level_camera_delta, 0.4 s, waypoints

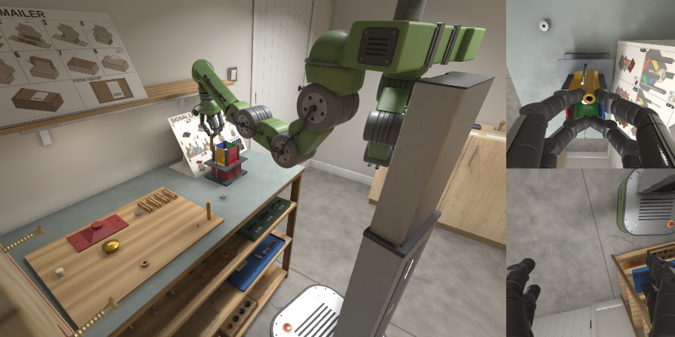R 635 546 1117, 0 100 0, -76 0 -65, 126, tips 18 -74 147, 18 74 147, -18 74 147, -18 -74 147. L -157 398 1052, 11 99 13, -80 1 60, 8, tips 18 10 146, 18 -14 146, -18 -5 145, -18 5 146. Base. Camera 635, 1 48 88, 100 -3 0

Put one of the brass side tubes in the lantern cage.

R501500500i500500500m500500500 L590470616504496498492t500488495i500517493m500514493r500485493 B500500500
